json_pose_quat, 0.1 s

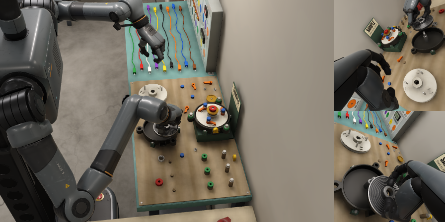R 467 -37 90, 0 0 -100, 63 78 0, 11, tips 16 27 108, 26 65 110, 6 45 63, -14 43 56. L 438 255 160, 0 -1 -100, -77 64 0, 16, tips 17 -24 107, 26 -69 109, 6 -44 75, -13 -41 67. Base. Camera 367 -922 1148, 7 67 -74, 99 -10 1
{"right": {"position": [0.467, -0.037, 0.090], "rotation": [0.001, -0.335, -0.942, 0.000], "gripper": 0.011, "thumb": [0.016, 0.027, 0.108], "index": [0.026, 0.065, 0.110], "middle": [0.006, 0.045, 0.063], "ring": [-0.014, 0.043, 0.056]}, "left": {"position": [0.438, 0.255, 0.160], "rotation": [0.002, 0.426, -0.905, 0.002], "gripper": 0.016, "thumb": [0.017, -0.024, 0.107], "index": [0.026, -0.069, 0.109], "middle": [0.006, -0.044, 0.075], "ring": [-0.013, -0.041, 0.067]}, "base": [0.000, 0.000, 0.000]}

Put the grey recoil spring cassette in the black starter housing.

{"right": {"position": [0.454, -0.003, 0.095], "rotation": [0.001, -0.396, -0.918, 0.000], "gripper": 0.000, "thumb": [0.023, 0.055, 0.092], "index": [0.024, 0.038, 0.090], "ring": [-0.013, 0.043, 0.055]}, "left": {"position": [0.438, 0.254, 0.160], "gripper": 0.017, "thumb": [0.017, -0.023, 0.107], "middle": [0.006, -0.045, 0.075]}}
